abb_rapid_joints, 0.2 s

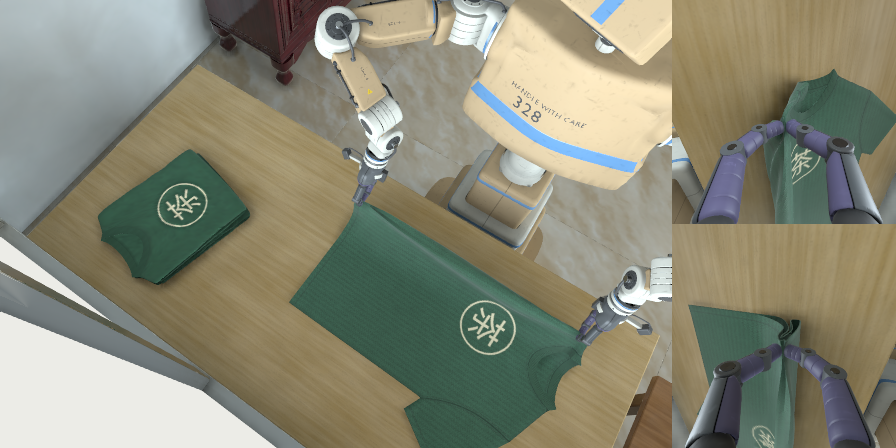R joints 96 50 -119 123 -60 -27 -22, 373 -309 897, 31 0 -95, -95 0 -31, 1, tips 0 -10 144, 0 7 144. L joints 96 52 -119 122 -59 -26 -26, 376 320 897, 31 0 -95, 95 0 31, 0, tips 0 10 144, 0 -7 144. Torso joints 552. Base. Camera 906 -40 2117, -33 -22 -92, -56 83 1
T_ROB_R: MoveAbsJ [96.0,50.0,-118.6,123.1,-60.5,-27.3,-22.0], vmax, fine, tool0;
T_ROB_R: g_MoveTo 0.6;
T_ROB_R: Set_thumb [0.0,-10.0,144.3];
T_ROB_R: Set_index [0.0,7.2,144.4];
T_ROB_L: MoveAbsJ [96.4,52.3,-118.9,122.0,-59.5,-26.1,-25.7], vmax, fine, tool0;
T_ROB_L: g_MoveTo 0.3;
T_ROB_L: Set_thumb [0.0,9.7,144.2];
T_ROB_L: Set_index [0.0,-7.2,143.8];
Set_torso [551.8];
Set_base [0.0,0.0,0.0];

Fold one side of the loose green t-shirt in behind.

T_ROB_R: MoveAbsJ [93.2,51.0,-119.7,125.0,-58.2,-32.2,-22.4], vmax, fine, tool0;
T_ROB_R: g_MoveTo 0.0;
T_ROB_R: Set_thumb [0.0,10.2,133.4];
T_ROB_R: Set_index [0.0,-21.6,126.7];
T_ROB_L: MoveAbsJ [94.1,53.1,-120.4,123.9,-57.1,-30.6,-25.9], vmax, fine, tool0;
T_ROB_L: g_MoveTo 0.0;
T_ROB_L: Set_thumb [0.0,-10.0,133.8];
T_ROB_L: Set_index [0.0,20.7,126.8];
Set_base [0.2,0.0,0.0];
